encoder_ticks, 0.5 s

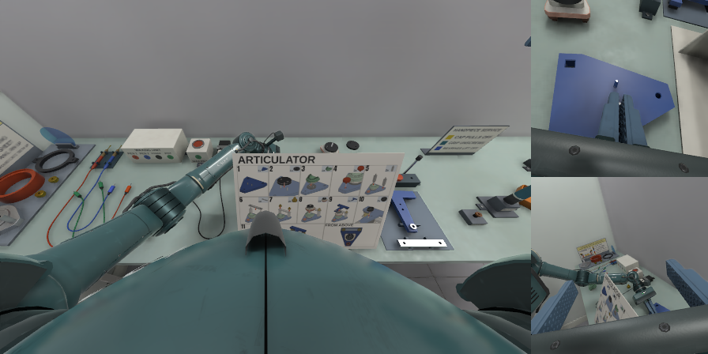R joints 23 49 41 107 -52 95 -27, 347 -355 470, 38 92 -7, 93 -38 0, 110. L joints 46 3 -49 54 -98 61 -68, 535 -96 35, 0 -79 -62, -100 0 0, 4. Torso joints 462. Base. Head 0 52. Camera 104 0 543, 62 0 -79, 0 -100 0
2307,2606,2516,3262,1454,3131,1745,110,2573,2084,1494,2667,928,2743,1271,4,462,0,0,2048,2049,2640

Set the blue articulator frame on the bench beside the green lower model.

2307,2606,2517,3264,1454,3131,1746,110,2611,2125,1504,2725,930,2774,1344,0,462,0,0,2048,2049,2640
